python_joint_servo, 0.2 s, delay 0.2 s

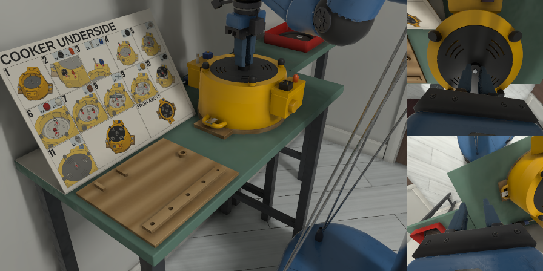R joints 18 -18 130 0 -111 5, 300 -285 184, 0 0 -100, 38 93 0, 38. L joints -38 13 90 0 -102 -164, 420 -55 144, 0 0 -100, -38 -93 0, 19. Torso joints 785. Base. Camera 88 840 520, 38 -75 -54, -89 -45 0
right.servo_j([0.306, -0.320, 2.266, 0.001, -1.944, 0.080])
right.gripper.move(0.038)
left.servo_j([-0.672, 0.224, 1.562, 0.003, -1.788, -2.857])
left.gripper.move(0.019)
torso.move(0.785)
base.move(0.000, 0.000, 0.000)

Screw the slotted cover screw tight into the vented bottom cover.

left.servo_j([-0.658, 0.218, 1.640, 0.003, -1.859, -2.852])
